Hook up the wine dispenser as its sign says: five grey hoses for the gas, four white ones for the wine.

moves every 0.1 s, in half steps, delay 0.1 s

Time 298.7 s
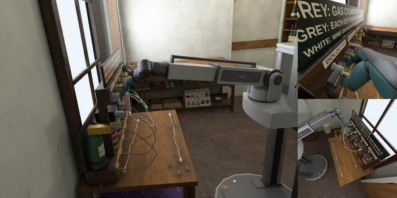C520 R455593531439579495491500600017t515522622i515573623m506536584r492531577l482531567e514560514

Rl500501502
Rl500501501
Rm500500501
R503498503l500500501
R518490503
R538480504
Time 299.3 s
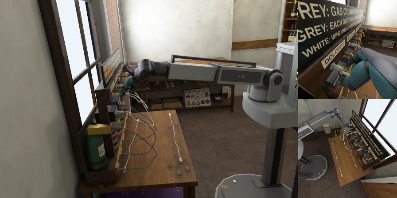C520 R456593531439579495491500600016t515523622i515572623m506536587r492532578l482532570e515560514

R559474510500502500500
R572472519499504498500
R577482539499510498500
R575496559500518500500
R572506573502522499500
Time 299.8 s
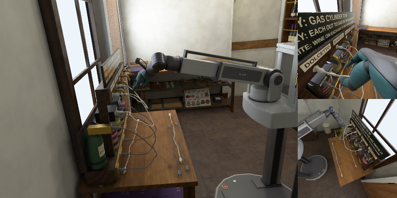C520 R474587537439579498497500600016t515523622i515572623m506536587r492532578l482532570e530555517

R568514578500524497500
R567516580500524497500
R567516582500524497500
R567516582500524497500
R567516582500526497500
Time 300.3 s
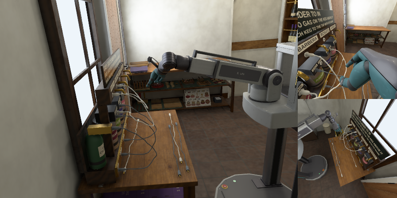C520 R493590559441580511518500598016t515523622i515572623m506536587r492532578l482532570e543558530

R567518580499526498500
R566518578499524498500
R561516576502524499500
R555514569502522499500
R542510554500516497500
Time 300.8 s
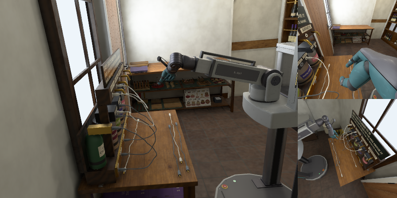C520 R512595580445580523539500592016t515523622i515572623m506536587r492532578l482532570e554562544

R529508539500512497500
R514504519
R504502507
R497500503500502500500
hold
